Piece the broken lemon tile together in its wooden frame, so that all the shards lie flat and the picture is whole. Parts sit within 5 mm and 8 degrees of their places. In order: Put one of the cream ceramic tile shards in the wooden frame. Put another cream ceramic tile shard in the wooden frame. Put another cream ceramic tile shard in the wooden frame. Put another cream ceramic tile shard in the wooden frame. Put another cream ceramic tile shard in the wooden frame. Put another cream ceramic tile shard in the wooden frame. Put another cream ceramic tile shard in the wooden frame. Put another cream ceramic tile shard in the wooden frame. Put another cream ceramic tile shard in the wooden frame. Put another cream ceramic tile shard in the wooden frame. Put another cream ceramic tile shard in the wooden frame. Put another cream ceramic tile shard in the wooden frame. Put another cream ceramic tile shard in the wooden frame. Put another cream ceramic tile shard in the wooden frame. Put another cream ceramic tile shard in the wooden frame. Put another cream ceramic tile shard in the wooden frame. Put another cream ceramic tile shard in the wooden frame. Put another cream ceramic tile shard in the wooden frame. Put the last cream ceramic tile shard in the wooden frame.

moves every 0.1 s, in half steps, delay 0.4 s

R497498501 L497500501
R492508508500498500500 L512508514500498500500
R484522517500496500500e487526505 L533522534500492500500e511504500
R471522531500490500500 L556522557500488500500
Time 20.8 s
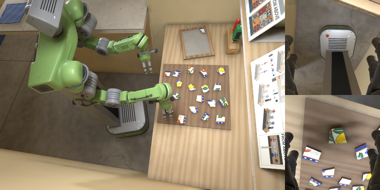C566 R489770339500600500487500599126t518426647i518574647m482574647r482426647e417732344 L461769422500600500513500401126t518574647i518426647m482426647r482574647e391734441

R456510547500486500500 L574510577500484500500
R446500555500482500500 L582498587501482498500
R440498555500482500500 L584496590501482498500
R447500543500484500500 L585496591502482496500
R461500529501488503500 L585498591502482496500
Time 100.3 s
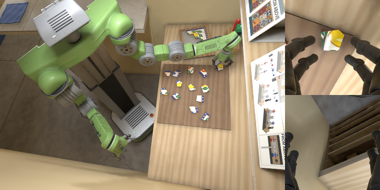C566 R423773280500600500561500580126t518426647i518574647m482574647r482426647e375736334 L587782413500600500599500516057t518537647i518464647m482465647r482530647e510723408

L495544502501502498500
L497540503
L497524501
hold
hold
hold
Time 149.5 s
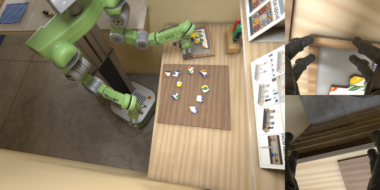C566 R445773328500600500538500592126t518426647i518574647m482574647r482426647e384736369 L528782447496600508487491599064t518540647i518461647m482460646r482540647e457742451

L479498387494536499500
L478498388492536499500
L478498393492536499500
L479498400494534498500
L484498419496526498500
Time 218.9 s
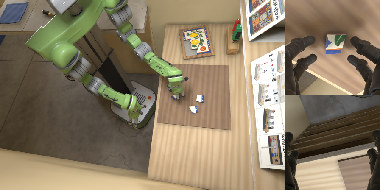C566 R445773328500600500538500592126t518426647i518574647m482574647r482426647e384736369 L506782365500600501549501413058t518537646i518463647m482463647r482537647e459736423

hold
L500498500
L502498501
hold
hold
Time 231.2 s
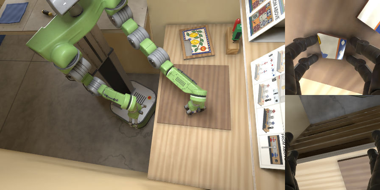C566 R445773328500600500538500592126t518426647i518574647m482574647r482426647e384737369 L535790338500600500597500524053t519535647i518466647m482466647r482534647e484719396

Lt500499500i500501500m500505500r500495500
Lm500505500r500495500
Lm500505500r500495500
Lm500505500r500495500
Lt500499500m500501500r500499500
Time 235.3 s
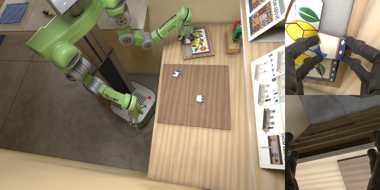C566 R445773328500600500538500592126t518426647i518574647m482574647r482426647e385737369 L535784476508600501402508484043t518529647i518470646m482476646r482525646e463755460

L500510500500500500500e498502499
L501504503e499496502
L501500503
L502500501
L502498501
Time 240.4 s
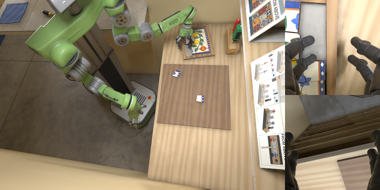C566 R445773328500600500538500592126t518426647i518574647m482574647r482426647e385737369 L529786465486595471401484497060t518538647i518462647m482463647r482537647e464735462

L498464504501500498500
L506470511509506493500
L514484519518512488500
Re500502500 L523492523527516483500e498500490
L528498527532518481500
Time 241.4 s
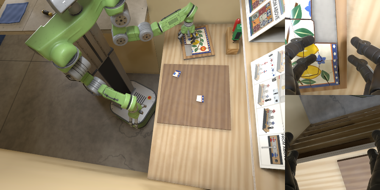C566 R445773328500600500538500592126t518426647i518574647m482574647r482426647e385737369 L535779471496600493400497508060t518538647i518462647m482463647r482537647e463732460

hold
L500512470500524500500t500503500i500497500m500497500r500503500
L501522435500550500500
L505516406500572500500
L506504389500586500500i500499500
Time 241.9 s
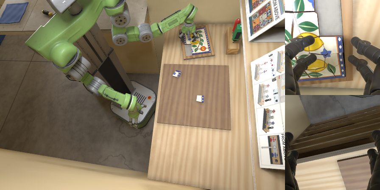C566 R445773328500600500538500592126t518426647i518574647m482574647r482426647e385737369 L537779473500600500401500512060t518538647i518462647m482463647r482537647e463733459

L504498382500592500500r500501500
L504498382498594499500
L506498383498594499500
L506498383498594499500
L507498381498594499500
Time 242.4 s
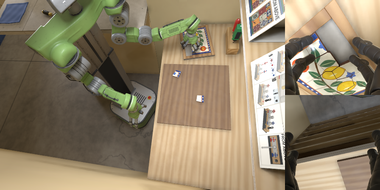C566 R445773328500600500538500592126t518426647i518574647m482574647r482426647e385737369 L539782451499600501424499565065t518540647i518460646m482460646r482540647e463734454

L507496381498594499500
L507496381498594499500
L506498383498592499500
L506498383497592501500
L506496383496594498500
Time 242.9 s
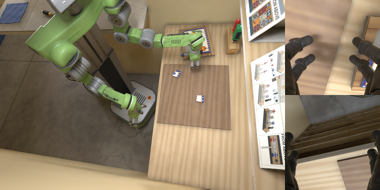C566 R445773328500600500538500592126t518426647i518574647m482574647r482426647e385737369 L541782419500600501504499600065t518540647i518460646m482460646r482540647e468730444

L507496381496594498500
L508498384498592499500
L508496388498588499500e536472431
L507496397496584498500
L505496417496568498500
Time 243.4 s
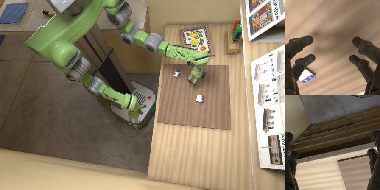C566 R445773328500600500538500592126t518426647i518574647m482574647r482426647e384737369 L544782386500600501580500559065t518541647i518460646m482460646r482540647e477724428

L505494443496546498500
L501498472496524498500
hold
L500498504
Le503526499
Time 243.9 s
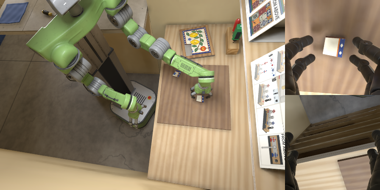C566 R445773328500600500538500592126t518426647i518574647m482574647r482426647e384737369 L546782359499600501599501489065t518541647i518460646m482460646r482540647e487714410

hold
Le503522497
Le503518497
Le503518497
L498498504
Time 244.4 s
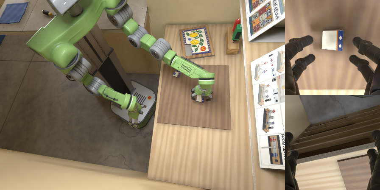C566 R445773328500600500538500592126t518426647i518574647m482574647r482426647e384737369 L546782357500600500598500483065t518541647i518460646m482460646r482540647e488713408

hold
L498498504
hold
hold
L499498502
L499510502t500495500i500505500m500505500r500495500
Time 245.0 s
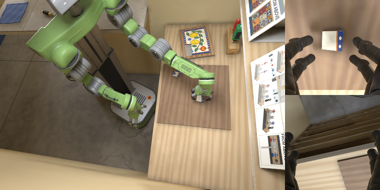C566 R445773328500600500538500592126t518426647i518574647m482574647r482426647e384737369 L546782357500600500599500483065t518541647i518460646m482460646r482540647e488714408

L497534503
L497544503t500499500i500501500m500501500r500499500
L497534503t500496499i500506499m500506499r500494499
L499516502t500498500i500502500m500501500r500498500
Lt500496500i500505500m500505500r500495500
Lt500500501i500499501m500499501r500501501
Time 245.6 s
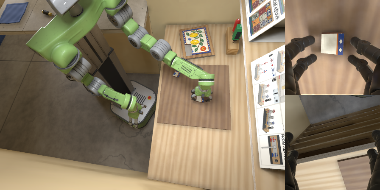C566 R445773328500600500538500592126t518426647i518574647m482574647r482426647e384737369 L546787357500600500599500483057t518536647i518463647m482464647r482537647e488715408

L497500503t500501500
Lm500498500r500502500
Li500498500r500502500
Lt500495500i500505500m500505500r500495500e503514497
L499498502m500505500r500495500
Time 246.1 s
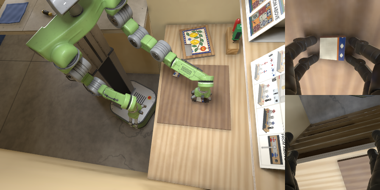C566 R445773328500600500538500592126t518426647i518574647m482574647r482426647e384737369 L546790357500600499599500483052t518534647i518466647m482466647r482534647e488717408

Re503498499 Lt500495500m500505500r500495500e501510498
Lt500495500i500505500m500505500r500495500
Lt500495500i500505500m500501500r500499500
Lt500498500i500505500
Lt500498499i500504499m500505499r500495499
L497492503t500494498i500509497m500511497r500489497
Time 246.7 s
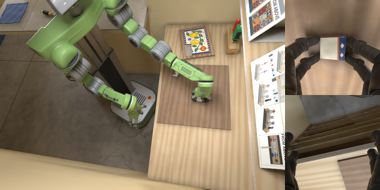C566 R445773328500600500538500592126t518426647i518574647m482574647r482426647e384737369 L546790357500600500599500483044t518530647i518470647m482469647r482531647e488719408

L497478503t500490497i500514496m500516496r500484496
L498466514501488498500
L496458540501468498500
L493466567500446500500
L491482587500426500500
L491496598500414500500
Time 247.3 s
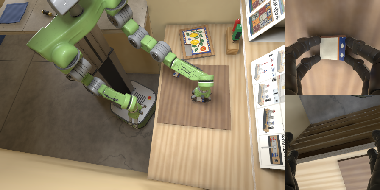C566 R445773328500600500538500592126t518426647i518574647m482574647r482426647e384737369 L546788357500600499599500483039t518528646i518473646m482471646r482529646e488719408

L492500601500412500500
L492500601500412500500
L490500600500410500500
L490500600500410500500
L490500600498412499500
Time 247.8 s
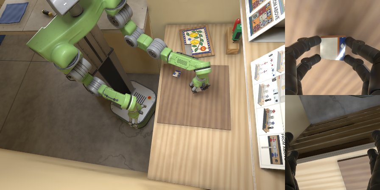C566 R445773328500600500538500592126t518426647i518574647m482574647r482426647e384737369 L545782375502600499593498537038t518528646i518473646m482471646r482529646e481727421

L492500601498412499500
L492502601498412499500
L492500601498412499500
L492500601497410501500
L492500601497410501500
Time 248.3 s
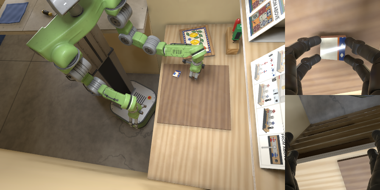C566 R445773328500600500538500592126t518426647i518574647m482574647r482426647e384737369 L542782402504600499536499593038t518528646i518473646m482471646r482529646e472737436

L490500600498412499500
L490500600496412498500
L490500600496412498500
L491500598496414498500
L491502592496418498500e490506524
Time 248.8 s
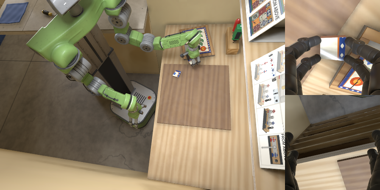C566 R445773328500600500538500592126t518426647i518574647m482574647r482426647e385737369 L540782429505600499455503589038t518528646i518473646m482471646r482529646e466743447

Re500498500 L492506579496430498500e493506521
L494512560498448499500
L495512537500468500500
L498504514500486500500
hold
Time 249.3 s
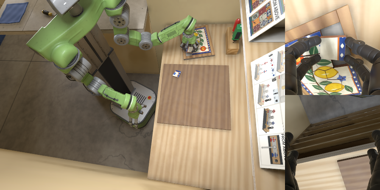C566 R445773328500600500538500592126t518426647i518574647m482574647r482426647e385737369 L538782456507600500404507528038t518528646i518473646m482471646r482529646e461747455

hold
hold
L497498501
hold
L496502500
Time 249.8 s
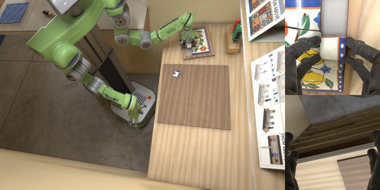C566 R445773328500600500538500592126t518426647i518574647m482574647r482426647e385737369 L537784464507600500400507501038t518528646i518473646m482471646r482529646e461749457

L494506499
L496510500500498500500
L498510499
L497506501
L499502502
L499500502
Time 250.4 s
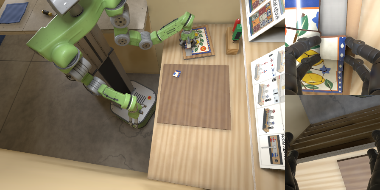C566 R445773328500600500538500592126t518426647i518574647m482574647r482426647e385737369 L537785465507600500400507501038t518528646i518473646m482471646r482529646e460750457

L499498502
L499498502
hold
hold
hold
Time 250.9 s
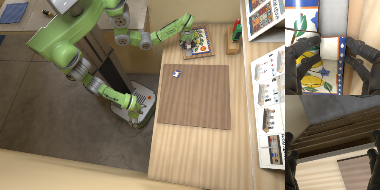C566 R445773328500600500538500592126t518426647i518574647m482574647r482426647e385737369 L537787465507600500400507501038t518528646i518473646m482471646r482529646e460751457

hold
hold
L496498498
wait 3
L498500499t500495499i500506499m500507499r500493499
Lt500499500i500501500m500501500r500499500
Lt500501500i500499500m500499500r500501500
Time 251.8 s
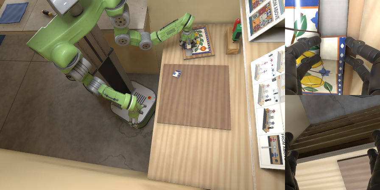C566 R445773328500600500538500592126t518426647i518574647m482574647r482426647e385737369 L537787465507600500400507501038t518528646i518473646m482471646r482529646e460751457

Lt500502500i500499500m500499500r500502500
Lt500502500i500498500m500498500r500502500
L497494501t500503500i500497500m500497500r500503500
L497484501t500508500i500490500m500492500r500508500
L495474496500502500500t500509500i500490500m500492500
L486474472500508500500
L472482443502514501500e478486484
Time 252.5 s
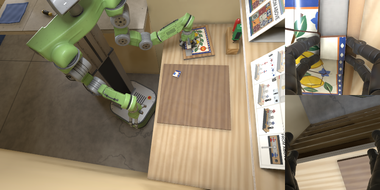C566 R445773328500600500538500592126t518426647i518574647m482574647r482426647e385737369 L537787465507600500400507501044t518530646i518471647m482469647r482532647e461751457

L461490414503522503500
L453496395500526504500
L457500386500528504500
L466498386500528504500
L468500386499528506500
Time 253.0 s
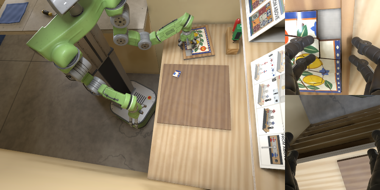C566 R445773328500600500538500592126t518426647i518574647m482574647r482426647e384736369 L533782456507600501401507508063t518539646i518461647m482461647r482539647e456748454

L463500387498528506500
L456500394498526504500
L452498408498524504500
L454498444498520504500
L461498479498516504500
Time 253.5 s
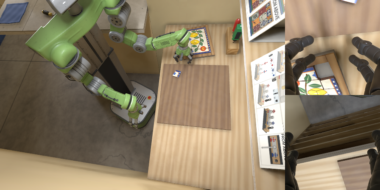C566 R445773328500600500538500592126t518426647i518574647m482574647r482426647e385736369 L524782428503600501405503532063t518539646i518461647m482461647r482539647e454747448

L477498497
L493500501497502501500
L499500502
hold
hold
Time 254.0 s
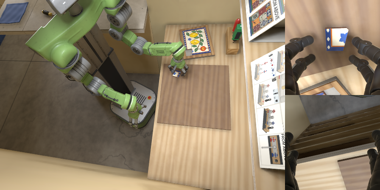C566 R445773328500600500538500592126t518426647i518574647m482574647r482426647e384736369 L513782409501600501414500551063t518539646i518461647m482461647r482539647e451746445

hold
L497522503t500495500i500505500m500505500r500495500
L496544505e491520505
L498542504t500498500i500503500m500503500r500497500e491512507
L499526502t500495500i500508499m500508499r500492499e494504504
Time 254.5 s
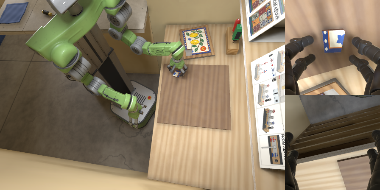C566 R445773328500600500538500592126t518426647i518574647m482574647r482426647e384736369 L513782409500600500414500551063t518539646i518461647m482461647r482539647e450746445

L499510502t500498500i500503500m500503500r500497500
L497502501t500494499i500508499m500508499r500492499
Lt500501500i500497500m500497500r500503500
hold
Lr500505501
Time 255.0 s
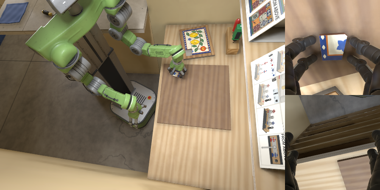C566 R445773328500600500538500592126t518426647i518574647m482574647r482426647e384736369 L512790409500600500414500551054t518535646i518466647m482465647r482534647e449749446

Lr500504500
L499500502m500499500
Lr500503500
hold
Lr500502501
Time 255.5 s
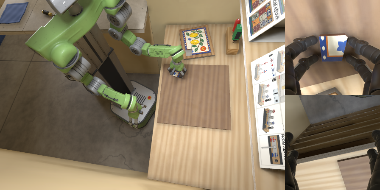C566 R445773328500600500538500592126t518426647i518574647m482574647r482426647e384736369 L512790409500600500414500551051t518534646i518467646m482466646r482533646e448749446

Li500500501m500500501r500501501
hold
L499502502t500495500i500505500m500505500r500496500
L499504502i500505500m500505500r500495500
Lt500495500i500505500m500505500
Lt500495500i500505500m500505500r500495500
Lt501500500i500505500m500505500r500495500
Lt500501500i500501500m500505500r500495500
Lm500505500r500495500
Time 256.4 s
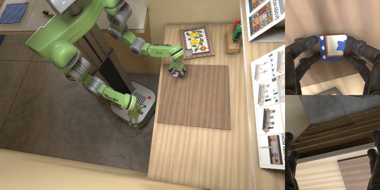C566 R445773328500600500538500592126t518426647i518574647m482574647r482426647e384736369 L512790409500600500414500551045t518530647i518469647m482469647r482534647e448749446

Lm500505500r500495500
Lm500500499r500495500
Lr500495500
Lt500498499i500503499m500504499r500497499
Lt500494498i500509498m500510498r500492498
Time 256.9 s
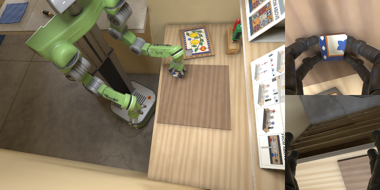C566 R445773328500600500538500592126t518426647i518574647m482574647r482426647e385736369 L513790409500600500414500551045t518530647i518469647m482474647r482529647e448749446

Lt500491498i500514497m500515497r500487497
Lt500490498i500514497m500514496r500486496
L497496501
L497484501
L504468500500510500500
L516458494501532498500
L524462499501554498500
L527478524501574498500
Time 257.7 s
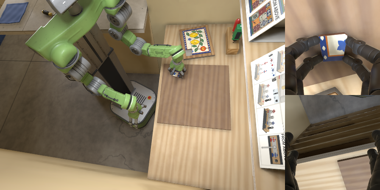C566 R445773328500600500538500592126t518426647i518574647m482574647r482426647e384736369 L512790409500600500414500551041t518529646i518472646m482476646r482527646e448749446

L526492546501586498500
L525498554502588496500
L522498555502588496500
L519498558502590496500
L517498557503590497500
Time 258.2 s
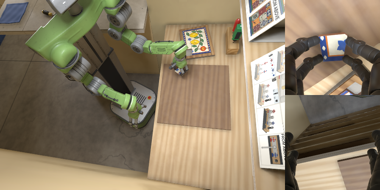C566 R445773328500600500538500592126t518426647i518574647m482574647r482426647e384736369 L518782412501600500446500584041t518529646i518472646m482476646r482527646e452743445

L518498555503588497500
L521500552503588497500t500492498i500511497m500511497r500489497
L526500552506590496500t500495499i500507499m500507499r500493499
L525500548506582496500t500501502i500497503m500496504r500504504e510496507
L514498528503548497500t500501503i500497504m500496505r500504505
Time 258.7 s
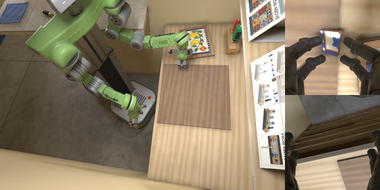C566 R445773328500600500538500592126t518426647i518574647m482574647r482426647e384736369 L524782427503600499527500596026t518522645i518480644m482484644r482518644e450739449

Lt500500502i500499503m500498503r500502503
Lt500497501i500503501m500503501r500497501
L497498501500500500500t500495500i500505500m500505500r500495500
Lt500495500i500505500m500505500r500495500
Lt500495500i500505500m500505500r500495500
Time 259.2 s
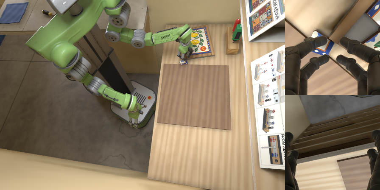C566 R445773328500600500538500592126t518426647i518574647m482574647r482426647e384736369 L529782438505600499579496561020t518519646i518483646m482486646r482516646e452737451

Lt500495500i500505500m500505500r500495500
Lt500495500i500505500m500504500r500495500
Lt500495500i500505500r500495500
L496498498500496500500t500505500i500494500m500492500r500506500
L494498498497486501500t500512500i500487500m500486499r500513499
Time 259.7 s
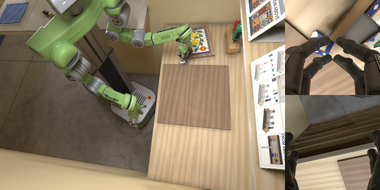C566 R445773328500600500538500592126t518426647i518574647m482574647r482426647e384736369 L529782438505600499579496561007t518512647i518489647m482493647r482510647e452736451

L492500494496474500500t500517500i500482500m500481499r500518499
L488500493495466502500t500518500i500481500m500480500r500519500
L486498492493462501500t500516500i500483500m500482500r500518500
L488498493493460501500r500512500
L488498493494460504500
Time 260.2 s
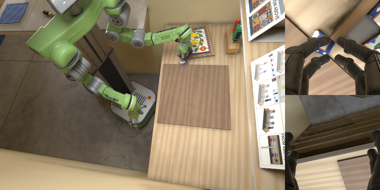C566 R445773328500600500538500592126t518426647i518574647m482574647r482426647e384736369 L529782438505600499574497567016t518516647i518485647m482485647r482515647e452737451

L487500490494460504500
L487500490494460504500
L486500492494460504500i500499500
L488498493494460504500
L488498493493460506500
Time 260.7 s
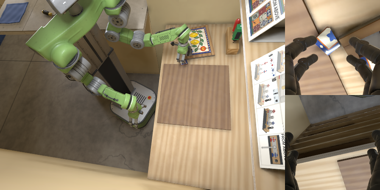C566 R445773328500600500538500592126t518426647i518574647m482574647r482426647e384736369 L526782435504600495545503589053t518535647i518466647m482465646r482535647e450739451

L488500493493460506500
L489500491494462504500
L488500493496468505500
L492498494496476505500
L494498498497484503500
